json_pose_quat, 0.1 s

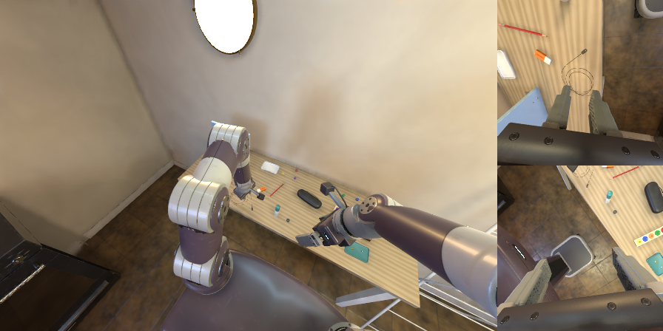R 276 -30 458, 9 34 -93, 90 -44 -7, 94. L 425 283 206, 27 11 -96, -93 29 -23, 30. Base. Camera 11 39 967, 58 32 -75, 48 -88 0
{"right": {"position": [0.276, -0.030, 0.458], "rotation": [0.124, -0.838, -0.515, -0.132], "gripper": 0.094}, "left": {"position": [0.425, 0.283, 0.206], "rotation": [0.141, -0.595, 0.791, -0.038], "gripper": 0.030}, "base": [0.000, 0.000, 0.000]}

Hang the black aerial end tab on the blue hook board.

{"left": {"position": [0.436, 0.280, 0.181], "rotation": [0.151, -0.530, 0.834, -0.020]}}
